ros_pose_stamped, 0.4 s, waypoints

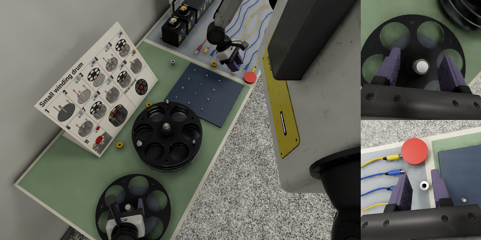R 15 -472 66, -59 32 -74, 47 88 0, 34. L 407 127 109, 13 -70 -70, -98 -18 0, 63. Base. Camera 243 225 880, 1 -46 -89, -100 -1 -1
right_pose: {position: {x: 0.0153, y: -0.4717, z: 0.0658}, orientation: {x: -0.228, y: -0.905, z: -0.087, w: 0.348}}
right_gripper: {position: 0.0337}
left_pose: {position: {x: 0.4068, y: 0.1269, z: 0.1094}, orientation: {x: 0.709, y: -0.591, z: 0.294, w: 0.247}}
left_gripper: {position: 0.0625}
base: {forward: 0.0000, left: 0.0000, turn_left: 0.000}

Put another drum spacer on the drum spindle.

right_pose: {position: {x: 0.0149, y: -0.4693, z: 0.0243}, orientation: {x: -0.224, y: -0.906, z: -0.085, w: 0.349}}
base: {forward: -0.0001, left: -0.0001, turn_left: 0.000}
